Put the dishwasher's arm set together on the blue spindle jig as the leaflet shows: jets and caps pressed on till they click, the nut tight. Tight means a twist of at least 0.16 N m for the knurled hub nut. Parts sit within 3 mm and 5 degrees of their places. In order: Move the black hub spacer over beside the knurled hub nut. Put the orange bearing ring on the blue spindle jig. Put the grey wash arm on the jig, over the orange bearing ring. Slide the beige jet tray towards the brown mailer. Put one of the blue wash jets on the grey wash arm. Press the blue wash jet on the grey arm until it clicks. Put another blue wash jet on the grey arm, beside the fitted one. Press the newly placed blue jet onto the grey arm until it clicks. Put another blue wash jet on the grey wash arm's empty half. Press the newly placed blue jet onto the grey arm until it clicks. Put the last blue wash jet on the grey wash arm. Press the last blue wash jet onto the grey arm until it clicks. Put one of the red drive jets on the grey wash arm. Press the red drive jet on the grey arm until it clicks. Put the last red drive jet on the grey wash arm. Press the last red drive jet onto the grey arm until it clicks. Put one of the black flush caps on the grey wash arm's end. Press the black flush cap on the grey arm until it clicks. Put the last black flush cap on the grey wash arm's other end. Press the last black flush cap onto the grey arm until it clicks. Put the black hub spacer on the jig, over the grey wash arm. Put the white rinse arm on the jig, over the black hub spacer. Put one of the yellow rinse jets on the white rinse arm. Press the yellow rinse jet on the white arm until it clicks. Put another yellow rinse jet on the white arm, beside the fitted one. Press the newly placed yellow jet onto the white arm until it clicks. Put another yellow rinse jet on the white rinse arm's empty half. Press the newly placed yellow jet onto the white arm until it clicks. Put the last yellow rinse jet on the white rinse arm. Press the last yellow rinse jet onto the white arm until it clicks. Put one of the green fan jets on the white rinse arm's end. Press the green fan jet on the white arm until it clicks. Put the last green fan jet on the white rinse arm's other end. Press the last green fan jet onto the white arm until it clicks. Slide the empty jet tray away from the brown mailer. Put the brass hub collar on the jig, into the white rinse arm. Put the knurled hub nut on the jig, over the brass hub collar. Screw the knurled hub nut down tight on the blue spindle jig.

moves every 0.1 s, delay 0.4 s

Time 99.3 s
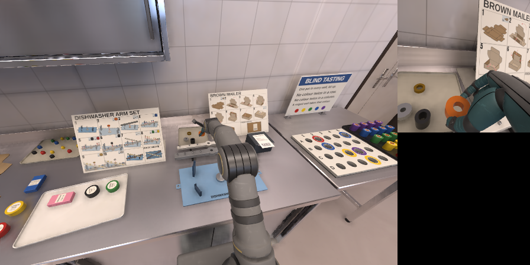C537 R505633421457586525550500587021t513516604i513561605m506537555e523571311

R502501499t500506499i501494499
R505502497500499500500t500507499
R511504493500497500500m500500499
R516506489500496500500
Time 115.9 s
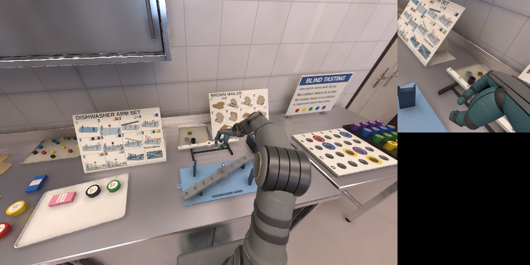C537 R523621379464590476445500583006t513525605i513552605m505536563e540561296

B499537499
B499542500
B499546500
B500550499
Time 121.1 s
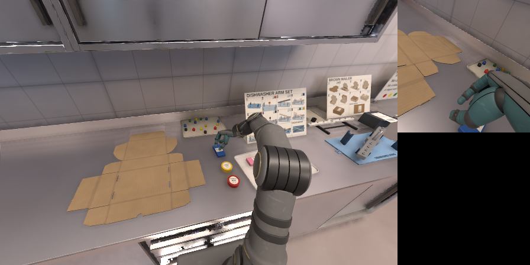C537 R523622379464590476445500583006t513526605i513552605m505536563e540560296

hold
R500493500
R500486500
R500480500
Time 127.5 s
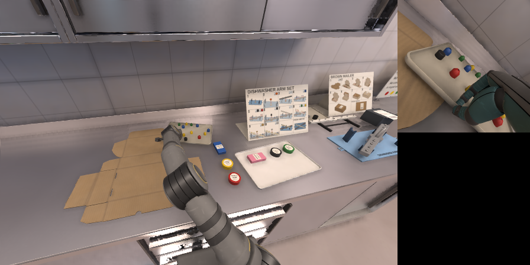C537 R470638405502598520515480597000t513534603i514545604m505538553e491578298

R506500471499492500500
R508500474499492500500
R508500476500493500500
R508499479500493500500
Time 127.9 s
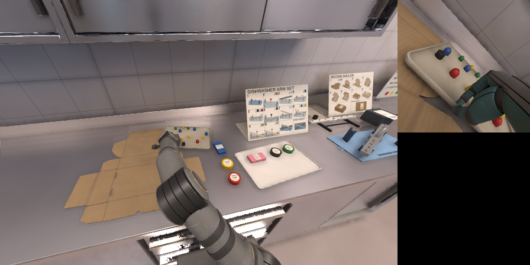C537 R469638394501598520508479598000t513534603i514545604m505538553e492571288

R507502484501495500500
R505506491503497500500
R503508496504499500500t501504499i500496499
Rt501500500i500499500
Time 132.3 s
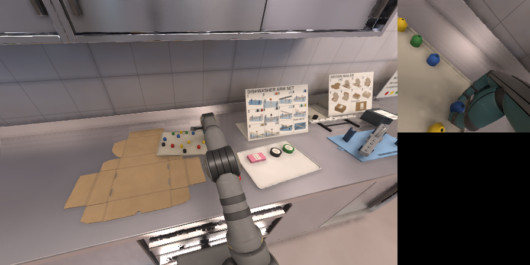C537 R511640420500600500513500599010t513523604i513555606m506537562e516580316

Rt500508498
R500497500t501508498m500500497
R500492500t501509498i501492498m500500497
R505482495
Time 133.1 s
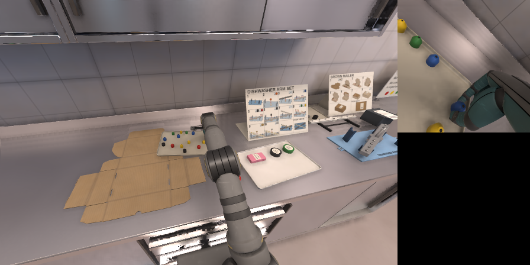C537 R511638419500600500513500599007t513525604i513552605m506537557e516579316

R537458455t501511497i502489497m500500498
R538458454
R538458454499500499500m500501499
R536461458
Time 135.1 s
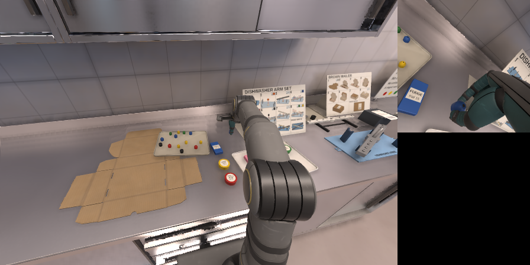C537 R538604387501600500513500599007t513526604i513552605m506538553e530555283

B495442501
B495438501
B495435501
B495432501
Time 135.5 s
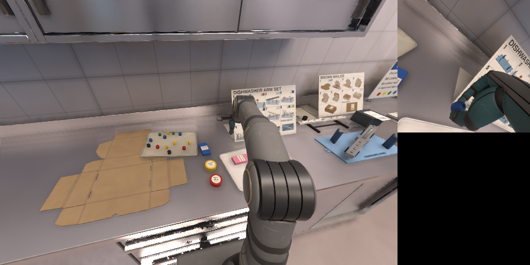C537 R538604387501600500513500599007t513526604i513552605m506538553e530555283

B494430500
B494428500
B495428501
B495429501
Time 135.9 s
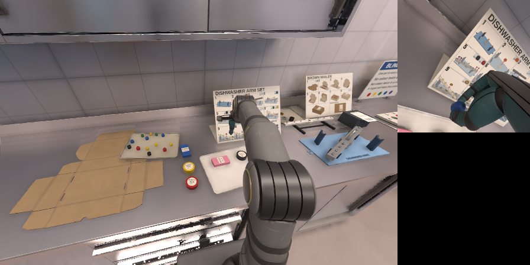C537 R538604387501600500513500599007t513526604i513552605m506538553e526555282

B494431501
B494433501
B495436501
B496440500
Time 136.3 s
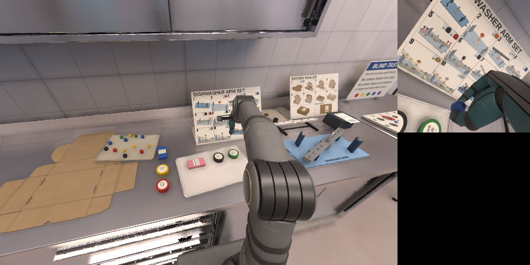C537 R538605387500600500513500599007t513526604i513552605m506538553e529555283

B496445500
B496450501
B496456501
B497463500
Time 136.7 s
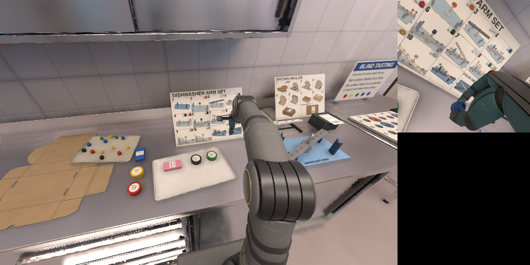C537 R538605387500600500513500599007t513526604i513552605m506538553e529555283

B498470500
B498477500
B499485500
B499493500
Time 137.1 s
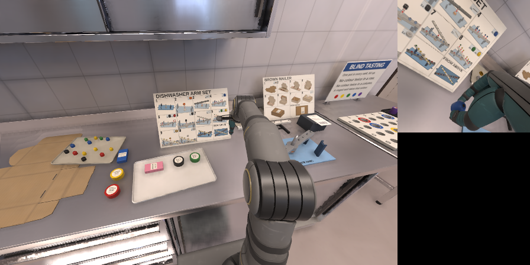C537 R537605387500600500513500599007t513526604i513552605m506538553e529555283

hold
hold
hold
hold
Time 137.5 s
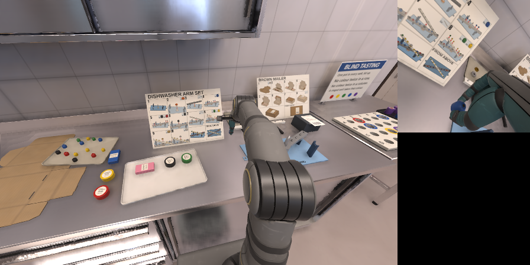C537 R538605387500600500513500599007t513526604i513552605m506538553e529555283

R501500500
R506502500500503500500
R518506499499508500500
R534511498498515500500e506501503
R551516495498522500500e509501504
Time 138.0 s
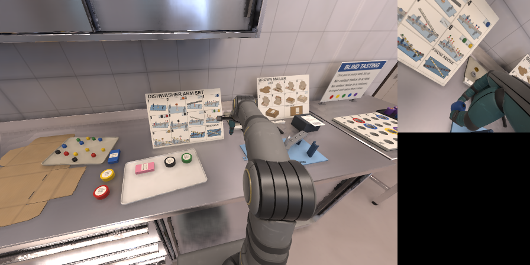C537 R538604387501600500513500599007t513526604i513552605m506538553e530555283

R565520491498528500500e512501505
R574522486499532500500e514501504
R578523482500533500500e516502503
R576521478501533499500e517502502
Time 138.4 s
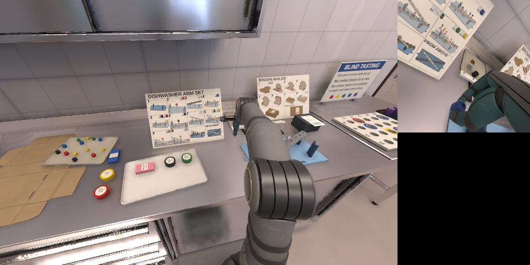C537 R547608386500600498527502596007t513526604i513552605m506538553e531555284

R569519477502530499500e516502501
R558514478502525499500e514501500
R544511482502519499500e510501499
R527506488501512499500e507500499
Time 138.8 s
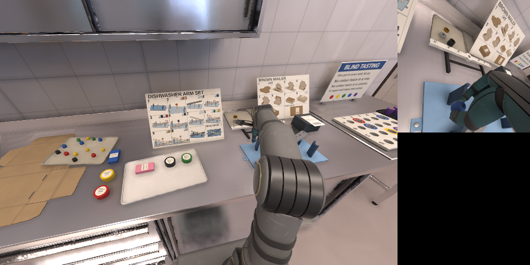C537 R569614381499600497556503582007t513526604i513552605m506538553e535555285

R513503494
R505501498
hold
hold
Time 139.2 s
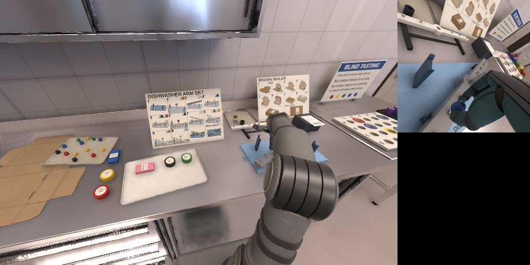C537 R588619374499600500577501563007t513526604i513552605m506538553e539556285

R500501501
R498505502500500499500
R497510504500500498500
R497514505500500497500
R498515504
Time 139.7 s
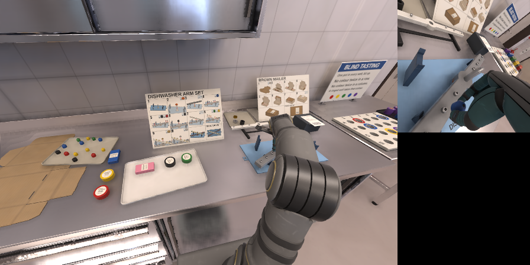C537 R590620373500600500579500561007t513526604i513552605m506538553e541556285

R499513502
R499511501
R500508501
hold
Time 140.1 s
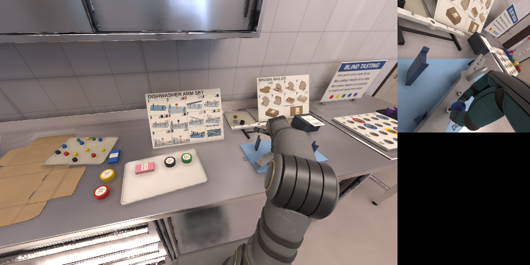C537 R589623374502600500579499561007t513526604i513552605m506538553e541556286

hold
hold
hold
Rt500505499i501494499
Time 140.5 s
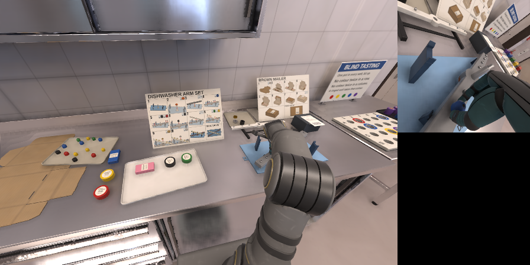C537 R589627375503600500579498561007t513526604i513552605m506538553e541557287

R500500500t499500500i500499500
Rt500499500i500501500
R500498500t500498500i500502500
R501490500501500501500i500502500
R501483500501500503500t500498500i500503500
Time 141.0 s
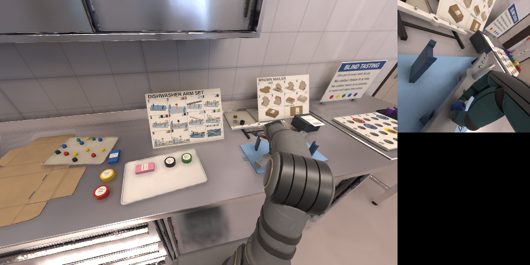C537 R589627375503600500579498561008t513525604i513553606m506538553e541557287

R501484500t500497500
Rt500502501i500496500m499499509
R500496500t500505501i500494500
Rt500505500
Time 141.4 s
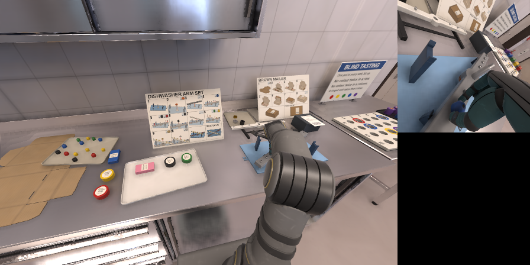C537 R589626374502600500579498561011t513523604i513555606m506538553e541556286

Rt500506500i501493500
Rt500506500m500500501
Rt500505500
Rt500504499i500495499
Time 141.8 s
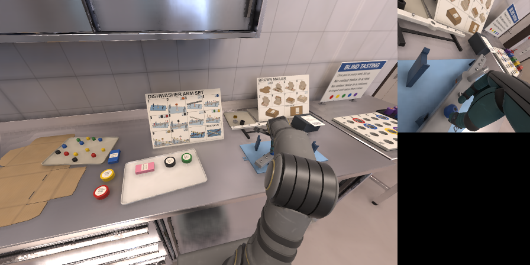C537 R589622374500600501579499561009t512523605i513553606m505537559e541556286

R500502500t500502500i500500499
R500504500t500501500
R500506500i500502500
R500508501
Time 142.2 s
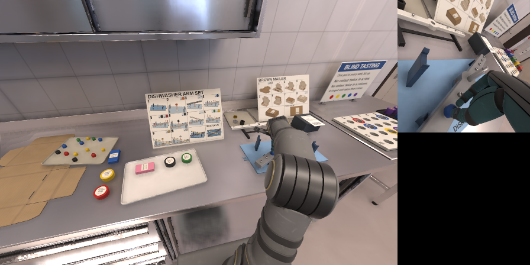C537 R589622374500600501579499561000t513530605i514547606m505537562e541556286

R500510501
R500512501
R500512500
hold
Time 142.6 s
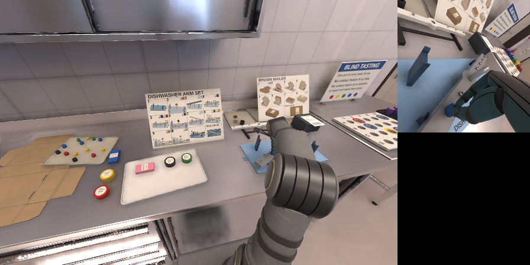C537 R589623374500600501579499561000t513532605i514546605m505537562e541556286

hold
hold
R501501500
R499493500t501502500
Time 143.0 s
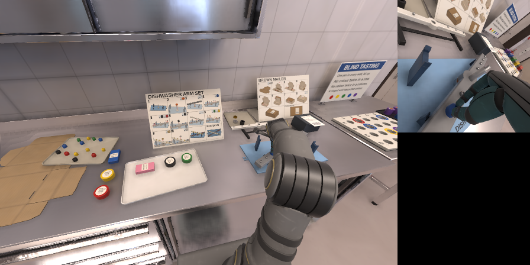C537 R589624375501600502579498561000t512531605i514547605m505537562e541556287

R494487499t501502499
R485484498t501499499i499503501
R468487494t500491499i499509500
R455493492t500487500i499512500
R453498490
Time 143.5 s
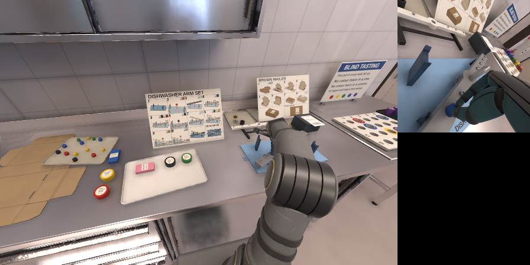C537 R589624374500600501579499561000t513531605i514547605m505537562e541556286

R460499492
R474500495
hold
hold
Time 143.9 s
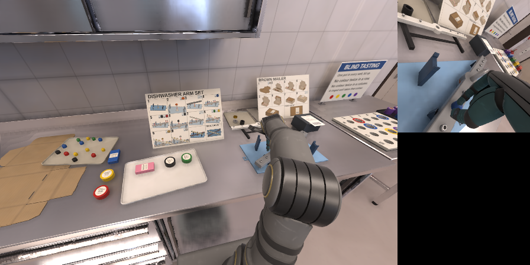C537 R581619373500600501579499561006t513526604i513553606m505537562e537555282

hold
hold
hold
B500504500
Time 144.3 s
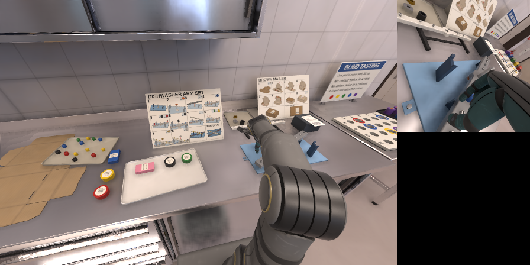C537 R570619370500600501579499561016t513520604i513559606m505537562e535553278

B501510500
B502518500
B502526500
B503534500
B503541501
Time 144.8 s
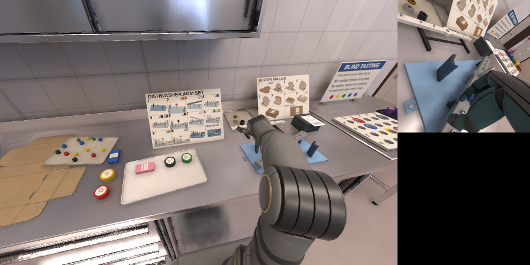C537 R570619370500600501579500561016t513520604i513559606m505537562e534554277

B504547501
B504552500
B505557500
B505562501
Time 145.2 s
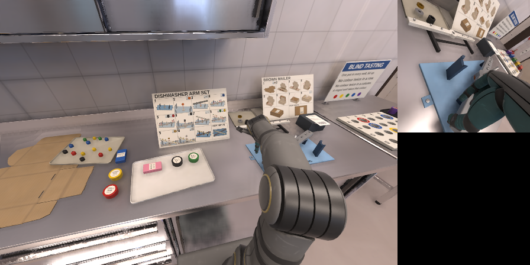C537 R570619371500600501579500561016t513520604i513559606m505537562e534554278

B505565501
B506568500
B506570500
B506572501
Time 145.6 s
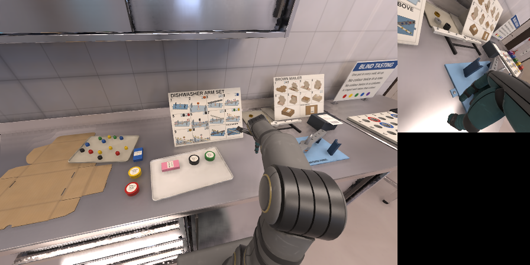C537 R570619370500600501579500561016t513520604i513559606m505537562e531554277

B506572501
B506571501
B505570501
B505568500
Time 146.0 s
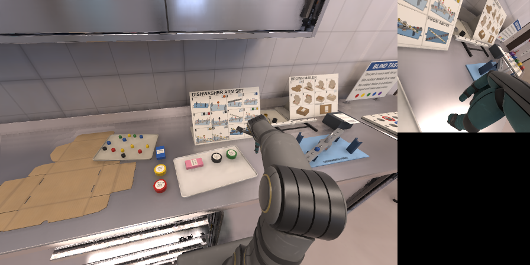C537 R570619370500600501579499561016t513520604i513559606m505537562e535554277

B505565500
B505560501
B505556501
B505551500
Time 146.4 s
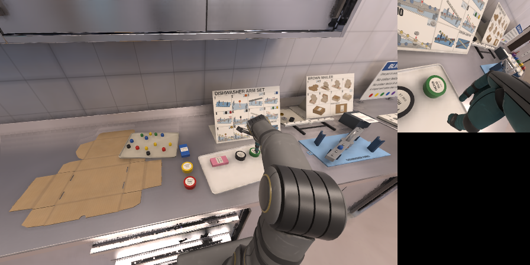C537 R570619370500600501579499561016t513520604i513559606m505537562e535553277

B504545500
B503538500
B502531500
B502524500
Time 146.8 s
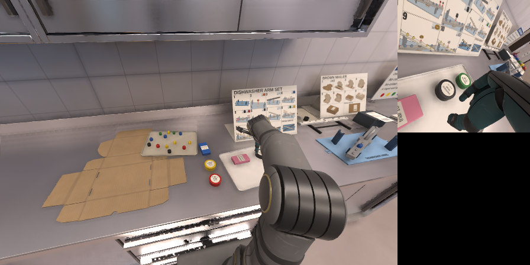C537 R570619370500600501579499561016t513520604i513559606m505537562e535553278

B502517501
B501509500
hold
hold
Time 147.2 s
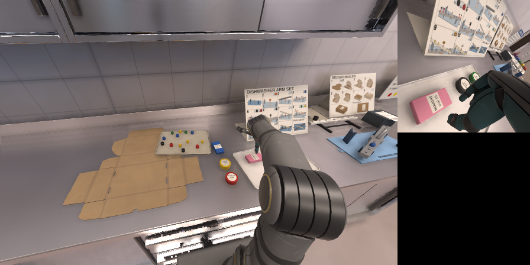C537 R570619370500600501579499561016t513520604i513559606m505537562e535553278

hold
hold
hold
R498500506501500500500
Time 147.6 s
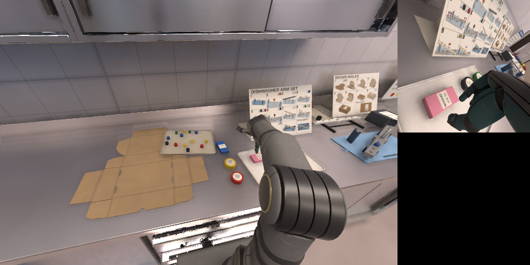C537 R570619370500600501579499561016t513520604i513559606m505537562e535553278

R491500518503501502500
R479501536506502503500
R465503554510503505500
R449506570513503507500e495516547
R433510579515504509500e487523554
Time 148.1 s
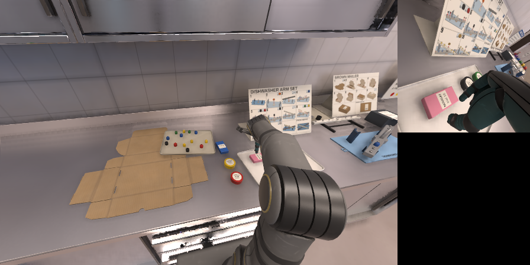C537 R569619371500600501579499561016t513520604i513559606m505537562e535554279

R417515582517504511500e478530558
R404520578518503512500e470536555
R397523568518502512500
R398524554516502512500
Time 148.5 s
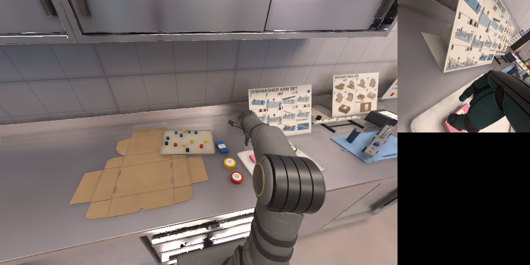C537 R560620387495599510581498558016t513520604i513559606m505537562e535556288

R407523539514501511500
R425519525511500509500
R449513514508500506500
R473507507
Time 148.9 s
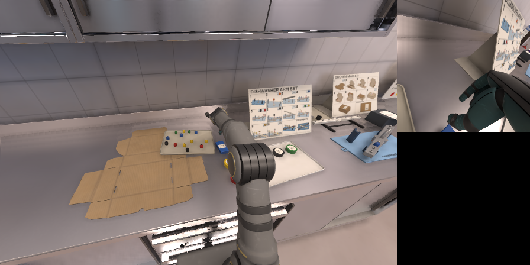C537 R525627416482593531584498554016t513520604i513559606m505537562e523571310

R489502503502500502500
R498500501
hold
hold
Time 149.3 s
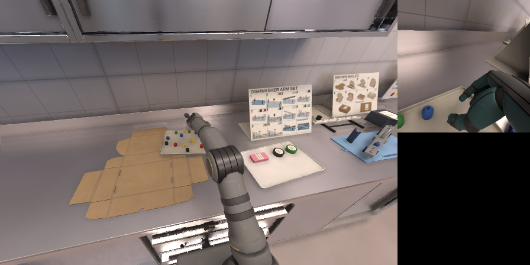C537 R503632425475588541585500553016t513520604i513559606m505537562e516579315

hold
hold
R501499500
hold
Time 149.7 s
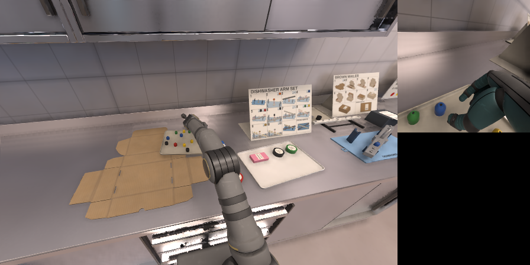C537 R500633425473587542585500553016t513520604i513559606m505537562e515580316

hold
R498502506
R494505513
R491511517
R490514518
R493517512
R496516507t500502501i500496500
R499511502t500504501i500494500
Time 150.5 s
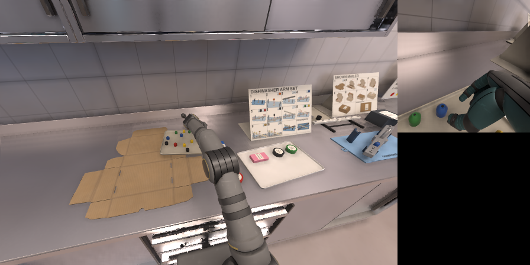C537 R499633427473587542585500553016t513520604i513559606m505537562e514582317

R500505501500499500500t500505500
Rt500502500i500498500
Rt500506498i501494498
Rt500510497i501490497m500500497
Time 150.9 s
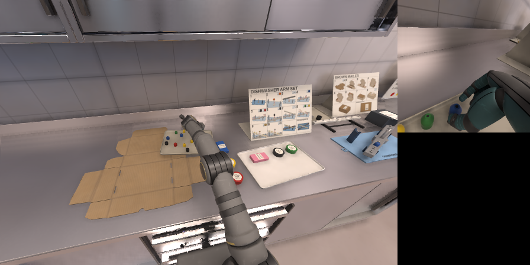C537 R496639431473587542585500553015t513520604i513559606m505537562e513591322

Rt500508498i501493498
Rt500505499i501495499
R501500500i501495499m500500497
R501498500
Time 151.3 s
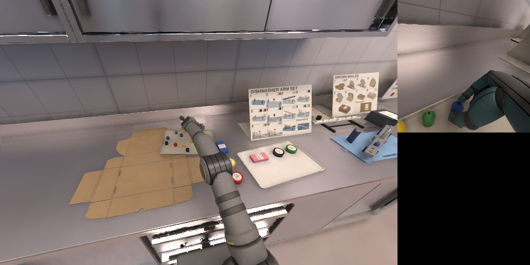C537 R496640432473587542584500554009t514524604i513553605m505537562e513591322

R501493500m500500497
R505484497
R514473492
R525465486
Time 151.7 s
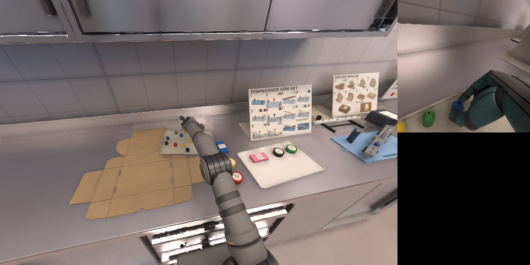C537 R496640432473587542584500554008t514525604i513553605m505537558e513591322

R536461479
R543461475500500500500t500507498i500494498m500500499
R547461473t501508498i501492498m500500498
R547461472t501509498i501491498
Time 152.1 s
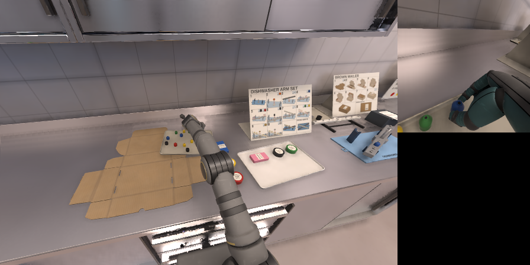C537 R498636431473587542584500554008t513525604i513553605m505537556e514588321

R548461472t501510497i502490497m500501498
R548461473t501511497i502489496
R548461473t501512497
R547462473m500500499
